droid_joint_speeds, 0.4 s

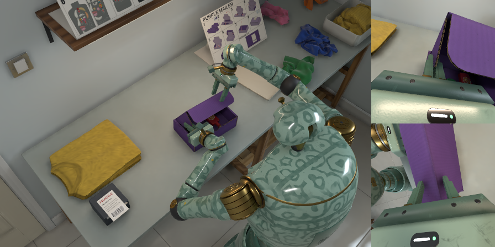R joints 89 16 -53 74 134 -131 13, 569 -52 216, -10 38 -92, 100 1 -10, 47. L joints 44 26 -57 123 8 -101 95, 566 116 128, 95 6 -29, 7 -100 2, 3. Torso joints 252. Base. Camera -221 671 1422, 49 -34 -80, -57 -82 0

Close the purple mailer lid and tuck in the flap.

[0.01, -0.04, 0.00, -0.11, -0.01, -0.01, -0.06, 0.58, 0.00, 0.00, 0.00, 0.00, 0.01, 0.00, -0.01, 0.96, 0.000, 0.000, 0.000, 0.000]
